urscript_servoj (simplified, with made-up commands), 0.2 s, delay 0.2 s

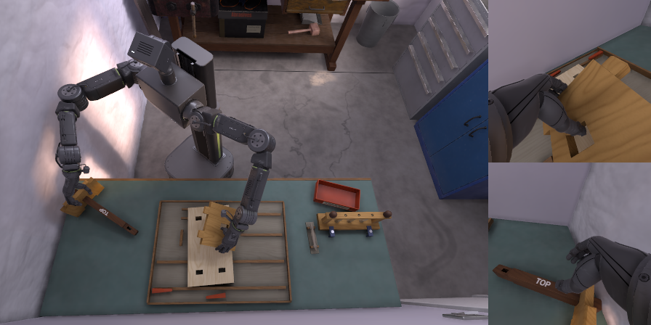R joints 97 16 -90 75 73 -57 68, 639 55 214, -3 36 -93, 100 8 0, 43, tips 13 12 105, 17 67 106, 4 68 106, -11 68 102, -23 70 92. L joints 31 111 -60 89 143 -34 -3, 393 588 129, 14 -46 -88, -86 -49 12, 72, tips 11 0 105, 17 -85 105, 3 -84 105, -11 -84 102, -23 -81 89. Torso joints 641. Base. Camera 509 748 1306, -36 -24 -90, -63 77 5
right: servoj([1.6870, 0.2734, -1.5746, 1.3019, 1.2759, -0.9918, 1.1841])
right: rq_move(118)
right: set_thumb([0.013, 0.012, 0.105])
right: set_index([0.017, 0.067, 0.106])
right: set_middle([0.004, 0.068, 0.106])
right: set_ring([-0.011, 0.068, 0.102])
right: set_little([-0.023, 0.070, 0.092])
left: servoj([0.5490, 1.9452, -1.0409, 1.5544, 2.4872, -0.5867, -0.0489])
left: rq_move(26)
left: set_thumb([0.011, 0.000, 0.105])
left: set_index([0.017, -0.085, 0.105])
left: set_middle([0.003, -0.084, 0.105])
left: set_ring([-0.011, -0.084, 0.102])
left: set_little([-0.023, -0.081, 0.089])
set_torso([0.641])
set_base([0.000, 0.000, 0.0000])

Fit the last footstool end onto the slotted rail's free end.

right: servoj([1.6786, 0.1793, -1.6203, 1.2414, 1.2386, -1.0030, 1.1739])
right: rq_move(117)
right: set_thumb([0.013, 0.011, 0.105])
left: servoj([0.5987, 1.6910, -0.7774, 1.4579, 2.4866, -0.7768, 0.1057])
left: rq_move(73)
left: set_thumb([0.014, -0.036, 0.101])
left: set_index([0.017, -0.067, 0.108])
left: set_middle([0.003, -0.072, 0.105])
left: set_ring([-0.010, -0.077, 0.103])
left: set_little([-0.023, -0.081, 0.090])
